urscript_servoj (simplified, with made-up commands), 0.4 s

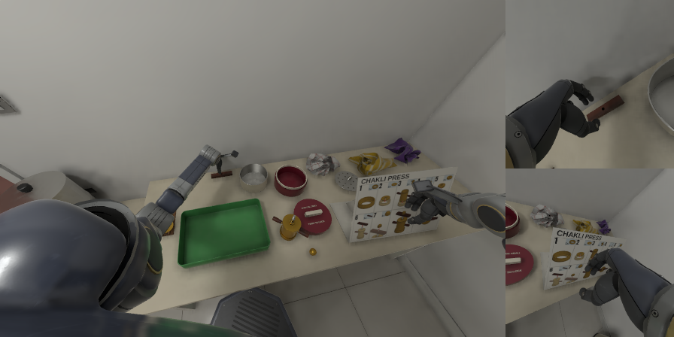R joints 75 68 -75 113 49 -84 41, 473 -324 313, 0 0 -100, 98 -21 0, 36, tips 15 21 124, 24 72 125, 6 72 125, -10 40 66, -21 39 59. L joints 50 42 -61 63 13 -57 41, 599 399 87, 0 0 -100, -85 -53 0, 40, tips 16 -22 124, 23 -77 125, 6 -76 125, -10 -40 65, -22 -39 59. Torso joints 702. Base. Head 20 49. Camera 107 27 761, 62 23 -75, 35 -94 0
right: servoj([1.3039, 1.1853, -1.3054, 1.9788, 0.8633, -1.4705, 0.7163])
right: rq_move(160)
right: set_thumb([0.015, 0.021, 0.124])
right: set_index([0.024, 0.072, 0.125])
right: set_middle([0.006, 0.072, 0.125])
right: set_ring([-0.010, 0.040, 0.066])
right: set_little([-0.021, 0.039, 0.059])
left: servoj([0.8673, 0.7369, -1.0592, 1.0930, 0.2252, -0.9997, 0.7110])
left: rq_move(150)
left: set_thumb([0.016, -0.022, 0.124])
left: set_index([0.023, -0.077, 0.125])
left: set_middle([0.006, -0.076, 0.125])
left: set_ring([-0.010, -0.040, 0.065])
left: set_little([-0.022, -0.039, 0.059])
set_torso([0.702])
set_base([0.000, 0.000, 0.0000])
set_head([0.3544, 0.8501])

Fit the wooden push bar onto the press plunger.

right: set_thumb([0.015, 0.022, 0.124])
left: servoj([0.7813, 0.7643, -1.0354, 0.9090, 0.2339, -0.8723, 0.7235])
left: rq_move(145)
left: set_thumb([0.015, -0.018, 0.125])
left: set_index([0.024, -0.075, 0.125])
left: set_middle([0.006, -0.075, 0.126])
left: set_little([-0.022, -0.039, 0.060])
set_base([0.000, 0.000, 0.0002])
